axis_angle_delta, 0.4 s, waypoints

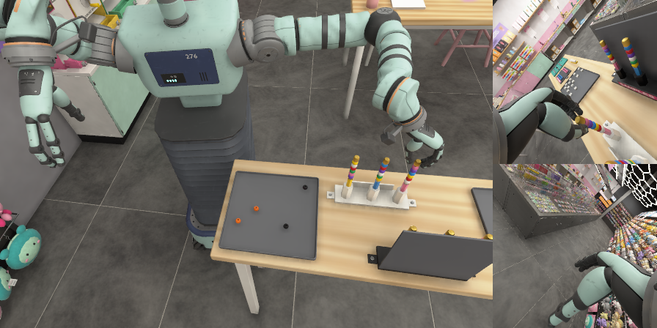R 528 -84 1250, 0 0 -100, 100 0 0, 81, tips 13 -10 103, 18 89 104, 3 90 105. L 397 588 988, -1 0 -100, -26 -97 0, 16, tips 13 -25 105, 20 -53 105, 6 -54 105. Base. Camera 866 248 1592, -62 -9 -78, -3 100 -9

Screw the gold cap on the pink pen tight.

right position: -0.1 0.0 0.0
left position: 0.0 0.1 0.2; rotation: 0.01 -0.01 1.00 20.8; gripper: 0.0; thumb: 0.0 -0.6 0.0; index: 0.0 0.7 0.0; middle: 0.0 0.6 0.0
base: 0.0 0.0 0.0
